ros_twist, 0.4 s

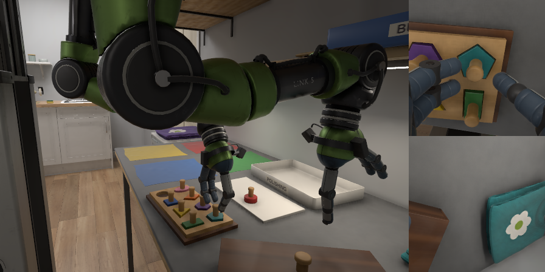R 482 -221 947, 48 0 -88, 88 0 48, 126, tips 0 -75 146, 12 74 147, -12 74 147. L 304 -1 867, 1 4 -100, 6 -100 -4, 30, tips 0 24 146, 12 -23 147, -12 -23 146. Base. Camera 26 -508 1147, 43 88 -20, 90 -43 1

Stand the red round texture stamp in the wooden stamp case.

right_twist: {linear: {x: 0.000, y: 0.000, z: 0.000}, angular: {x: 0.00, y: 0.00, z: 0.00}}
right_gripper: {position: 0.126}
right_thumb: {thumb_x: 0.000, thumb_y: 0.000, thumb_z: 0.000}
right_index: {index_x: 0.000, index_y: 0.000, index_z: 0.000}
right_middle: {middle_x: 0.000, middle_y: 0.000, middle_z: 0.000}
left_twist: {linear: {x: 0.122, y: 0.052, z: 0.038}, angular: {x: -0.06, y: 0.00, z: -0.02}}
left_gripper: {position: 0.030}
left_thumb: {thumb_x: 0.000, thumb_y: 0.000, thumb_z: 0.000}
left_index: {index_x: 0.000, index_y: 0.000, index_z: 0.000}
left_middle: {middle_x: 0.000, middle_y: 0.000, middle_z: 0.000}
cmd_vel: {linear: {x: 0.000, y: 0.000}, angular: {z: 0.000}}
